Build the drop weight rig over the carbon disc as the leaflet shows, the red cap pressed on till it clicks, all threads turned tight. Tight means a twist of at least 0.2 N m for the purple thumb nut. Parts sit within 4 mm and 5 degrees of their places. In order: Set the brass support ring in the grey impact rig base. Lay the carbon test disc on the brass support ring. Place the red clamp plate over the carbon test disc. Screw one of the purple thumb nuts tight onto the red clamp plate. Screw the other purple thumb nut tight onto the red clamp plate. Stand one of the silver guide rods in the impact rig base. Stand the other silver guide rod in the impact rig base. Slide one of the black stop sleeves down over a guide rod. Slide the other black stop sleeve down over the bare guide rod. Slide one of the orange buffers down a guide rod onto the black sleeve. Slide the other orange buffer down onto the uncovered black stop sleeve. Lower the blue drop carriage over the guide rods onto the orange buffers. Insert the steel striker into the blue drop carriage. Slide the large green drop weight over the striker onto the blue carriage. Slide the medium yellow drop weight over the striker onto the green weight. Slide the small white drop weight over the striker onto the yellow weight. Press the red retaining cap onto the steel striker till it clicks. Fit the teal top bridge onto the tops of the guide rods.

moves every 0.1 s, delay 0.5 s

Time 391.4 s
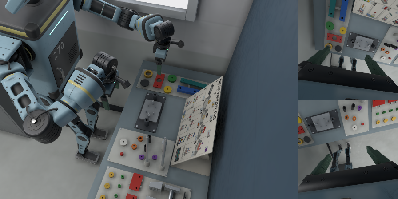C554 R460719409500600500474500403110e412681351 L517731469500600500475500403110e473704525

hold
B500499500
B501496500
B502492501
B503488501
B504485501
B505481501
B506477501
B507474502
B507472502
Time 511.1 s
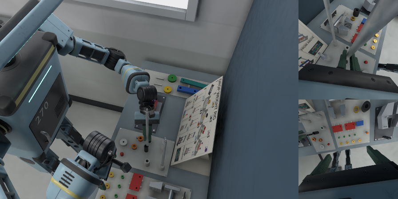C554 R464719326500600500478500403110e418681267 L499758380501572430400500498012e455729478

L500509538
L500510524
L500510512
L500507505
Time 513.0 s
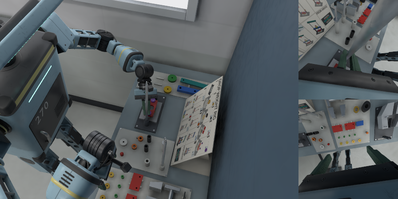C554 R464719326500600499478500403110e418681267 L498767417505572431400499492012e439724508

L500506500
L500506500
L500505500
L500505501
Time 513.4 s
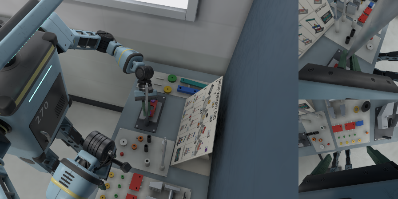C554 R464719326500600499478500403110e418681267 L498769417505572431400499492012e439725507

L500505501
L500505501501499500500
L500505500
L500505501
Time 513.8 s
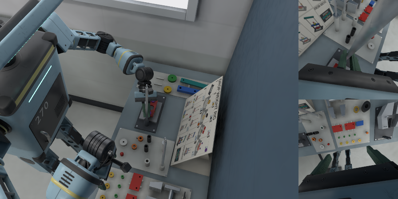C554 R464719326500600499478500403110e418681267 L498772417505572431400499492012e438726507

L500505501
L500505501
L500505501
L500506501
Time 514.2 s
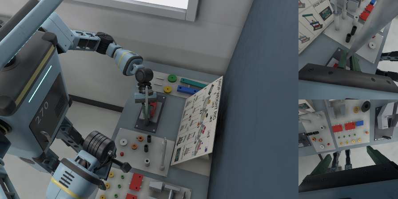C554 R464719326500600500478500403110e418681267 L498774417506572431400499491012e438727506

L500505501
hold
L500499501
hold
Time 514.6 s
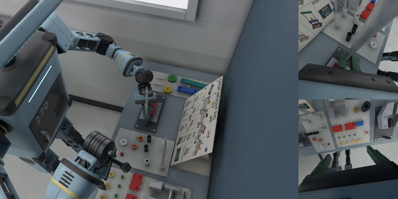C554 R464719326500600500478500403110e418681267 L498776417506572431400499491012e438728505

hold
hold
hold
hold
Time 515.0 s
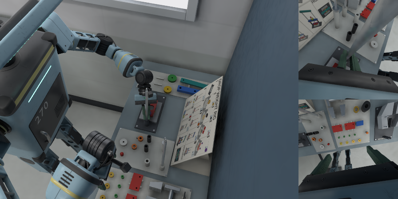C554 R464719326500600500478500403110e418681267 L498777417506572431400499491012e438728505

L500500501500500500510
L500500501500500500509
hold
hold
L499498504
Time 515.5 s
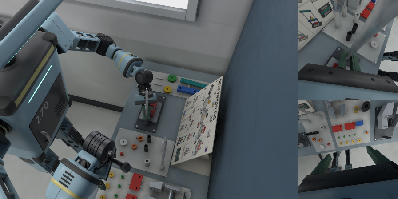C554 R464719326500600500478500403110e418681267 L498777417506572431400499491012e438728505

L499495512
L496493519
L490491520500498500500
L481491512500494500500
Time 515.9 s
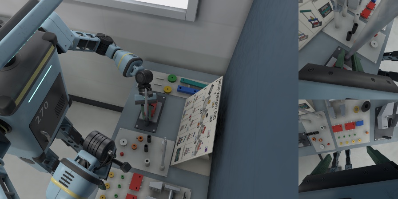C554 R464719326500600499478500402110e418681267 L498777417506572431400499491022e437728505

L471492499500489500500
L466493482500486500500
L468493466499485500500
L479494454498485500505
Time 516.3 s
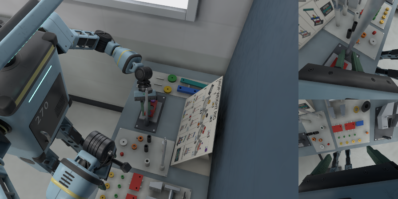C554 R464719326500600500478500403110e418681267 L497775423506572431400499491021e436726509

L494495449498485499500
L507498448498485499500
L518501449499485499500
L528504453500486500500
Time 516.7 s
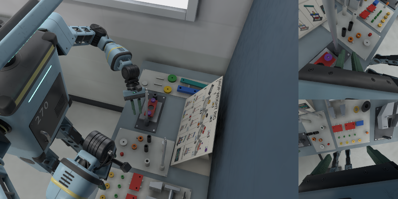C554 R464719326500600500478500403110e418681267 L484772420517573433403500474021e428722517

L535506456500487500500
L537507459500488500500
L538508461500490500500
L537507462501492500500
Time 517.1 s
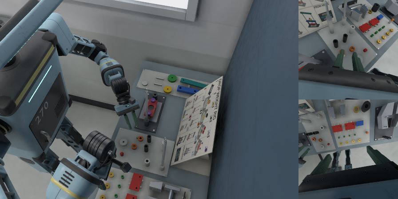C554 R464719326500600499478500403110e418681267 L483770398532570437411499454026e427737503

L534505463502494501500
L527504468
L519503477501499501500
L511502488
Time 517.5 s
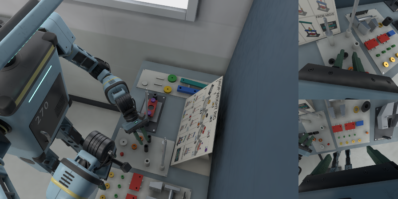C554 R464719326500600499478499403110e418681267 L500773377544570444422499437026e435748472

hold
L501500500
hold
hold
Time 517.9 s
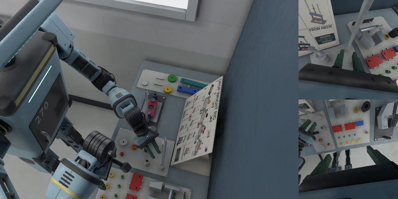C554 R464719326500600499478500403110e418681267 L511775363546572448426499433026e442745454

hold
L503502496
L507504492
L511505488
L512505487
L510504488
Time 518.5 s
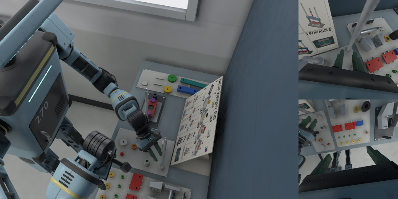C554 R464719326500600500478500403110e418681267 L512775362546572448426499433026e443744453

L507502492
L503501496
hold
hold
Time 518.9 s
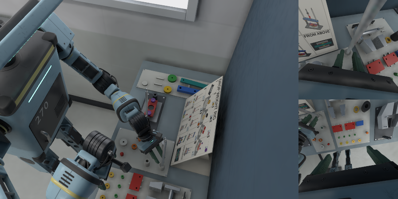C554 R464719326500600499478500403110e418681267 L515777359546572448426499433026e444743449

L500500500500500500475
hold
hold
hold
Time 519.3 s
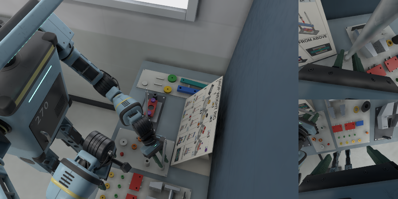C554 R464719326500600499478500403110e418681267 L518778355546572448426499433026e446741445

L500498500
L500491500
L501481500
L501471500
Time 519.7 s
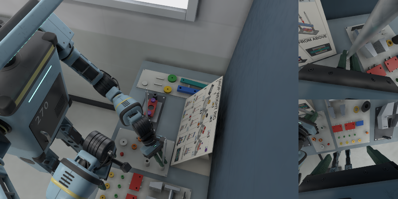C554 R464719326500600500478500403110e418681267 L518778355546572448426500433012e446741445

L499467501
L494472505
L487481510
L476487518500499500500
L467488526
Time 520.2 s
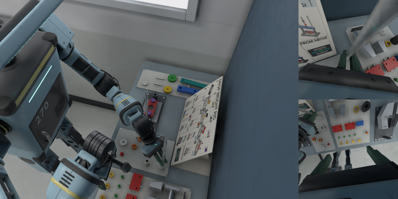C554 R464719326500600500478500403110e418681267 L518773355546572449426499433012e448740445

L464489533
L465490537
L467493539500499500500
L469495542
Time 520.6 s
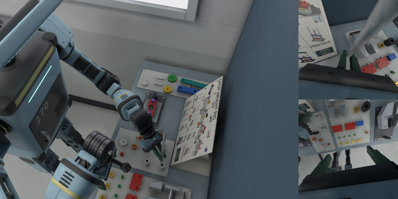C554 R464719326500600500478500403110e418681267 L515762358546572449426500433012e447741450

L474496546
L478497549
L483499550
L488500552
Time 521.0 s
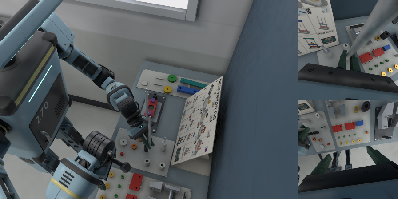C554 R464719326500600500478500403110e418681267 L499758373547572449427500432012e438747466

L493501553
L496502553501499500500
L500503553
L505502553
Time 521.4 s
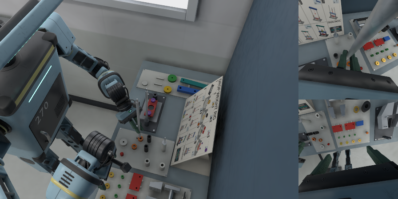C554 R464719326500600500478500403110e418681267 L489756392547572449427500432012e429746486

L511501552
L516501550
L523500547
L530499543
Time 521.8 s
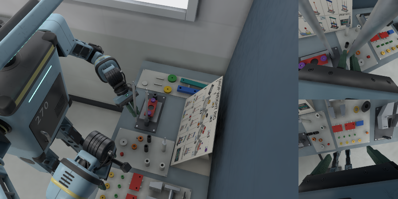C554 R464719326500600500478500403110e418681267 L486756412548572450427500431012e422740503

L536501539
L538504535500499500500
L532509531
L523511526500498499500
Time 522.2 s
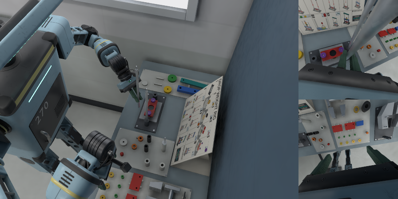C554 R464719326500600500478500403110e418681267 L490757434548572450428500431012e415723522

L513513518
L506512509
L501508503
L500502500
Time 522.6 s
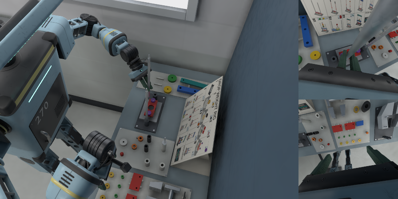C554 R464719326500600500478500403110e418681267 L504758451548572450428499431012e418713527

hold
hold
hold
hold
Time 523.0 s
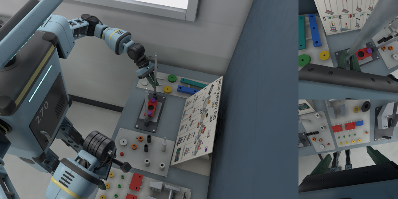C554 R464719326500600499478500403110e418681267 L511764460549572451429500429012e419714526

L500501499500500501500
L500502499
L500504500
L500505501
L500506500
L499505500
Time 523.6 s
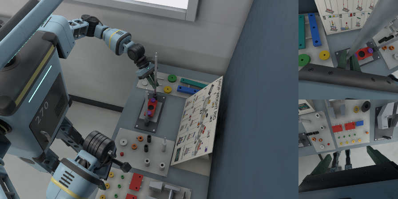C554 R464719326500600499478500403110e418681267 L511764460549572451429500429012e419714526

L499506500
L499506500
L499506500
L499505500
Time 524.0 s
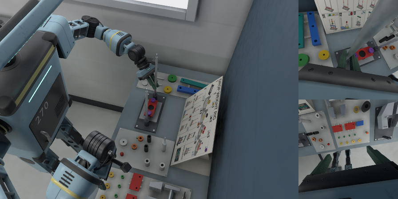C554 R464719326500600499478500403110e418681267 L511767459548572451429500429012e419715525

L499505500
L499505500
L499505500
L499505500
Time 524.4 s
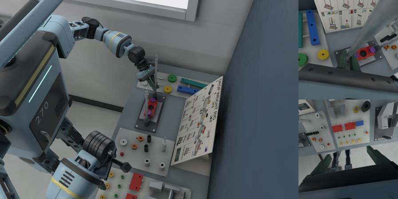C554 R464719326500600499478500403110e418681267 L511769459549572451429500429012e419716525

L499505500
L499505500
L499505500
L499505500
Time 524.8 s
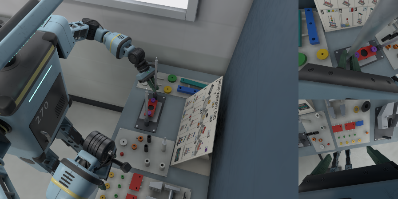C554 R464719326500600499478500403110e418681267 L511772459549572451429500429012e419718524

L499505500
L499505500
L499505500
L499506500
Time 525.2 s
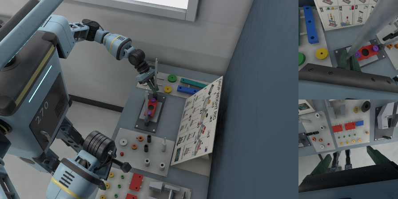C554 R464719326500600499478500403110e418681267 L511774459549572451429500429012e419719523

L499504500
hold
hold
L500499500500500500500
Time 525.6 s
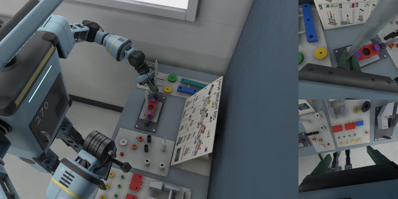C554 R464719326500600499478500403110e418681267 L511777459549572451429500429012e418720522

hold
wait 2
L500500500500500500510
L500500500500500500509
hold
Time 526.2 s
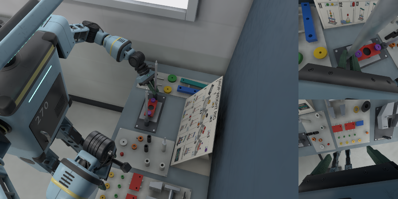C554 R464720326500600500478500403110e418681267 L511777459549572451429500429012e418721522

hold
L499500501
L494498506
L487496512
L481494512
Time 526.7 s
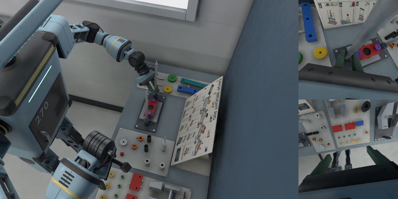C554 R464719326500600499478500402110e418681267 L511777459549572451429500429021e418721522

L477495505500499501500
L472498488501497501500
L468500472501496501500
L470501460500495500500
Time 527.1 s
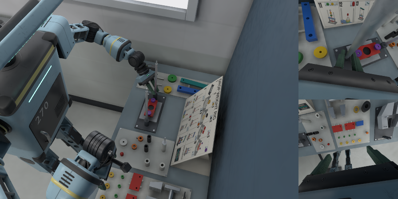C554 R464719326500600500478500403110e418681267 L510777460549572451429500429021e418720523

L475502453500495500515
L481502450500496500500
L485501447500496500500e492548460
L488502446500496500500e495546454
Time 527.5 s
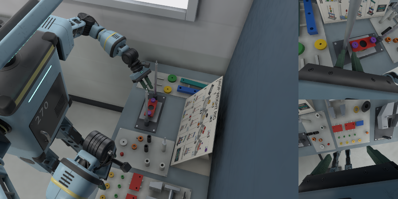C554 R464719326500600499478500403110e418681267 L501775461549573452431500428021e412714528

L489502446500496500500e498542450
L492503446501496501500
L498503446501495501500
L509501447500495501500
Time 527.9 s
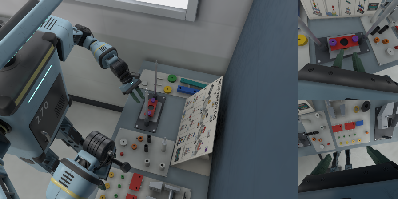C554 R464719326500600499478500403110e418681267 L489776442552573456436500423035e405729520

L519502452501496501500
L530502460
L536501470500499500500
L531500482
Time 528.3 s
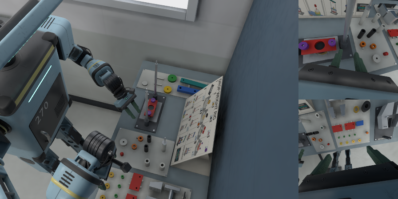C554 R464720326500600499478499403110e418681267 L485777416554574460441500419036e406751492

L521499491
L510499497
L503500500
hold
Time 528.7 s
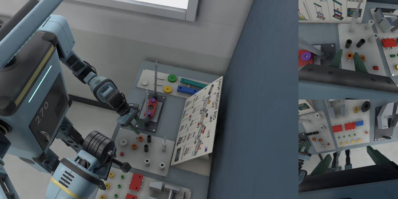C554 R464719326500600499478500403110e418681267 L492778398556575464445500416036e414755476

hold
hold
L500506500
L500512500
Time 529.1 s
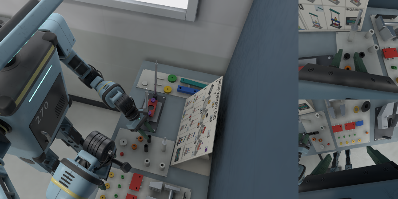C554 R464719326500600499478500403110e418681267 L502778393556575464446500416036e421754469

L499517500
L499519500
L499517500
L500512500
hold
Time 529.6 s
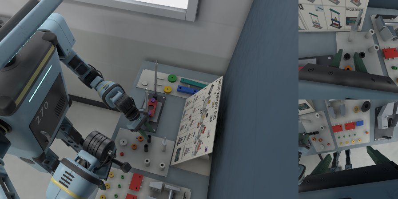C554 R464719326500600500478500403110e418681267 L502779393556574464446500416036e421755469

L500502500
hold
L500500500500500500477
hold
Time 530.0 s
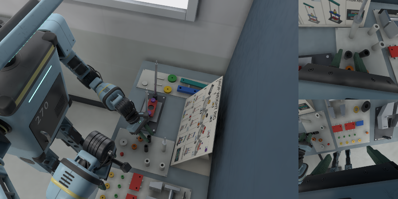C554 R464719326500600499478500403110e418681267 L502786393556574464446500416036e419755469

hold
hold
L500496500
L499488500
